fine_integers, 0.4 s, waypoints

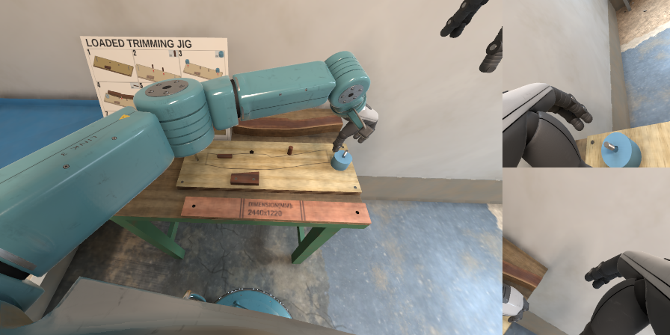R 548 -267 354, 0 0 -100, 100 0 0, 96, tips 15 -12 123, 24 105 124, 6 106 125. L 561 -186 106, 0 0 -100, -62 79 0, 65, tips 15 -6 124, 24 -87 126, 6 -87 125. Base. Camera 171 7 488, 57 10 -82, 17 -99 0
54752,-26697,35427,-22196,-22171,-41,9600,1509,-1200,12309,2380,10535,12436,622,10630,12534,56109,-18602,10618,10229,-29649,25,6549,1475,-620,12436,2353,-8669,12567,646,-8668,12523,0,0,0

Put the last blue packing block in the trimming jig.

54703,-26260,35563,-22218,-22205,8,9600,1500,-1198,12309,2387,10541,12434,616,10631,12534,56084,-18248,10657,10288,-29632,22,6568,1484,-557,12436,2445,-8673,12558,641,-8688,12526,-2787,6361,1134
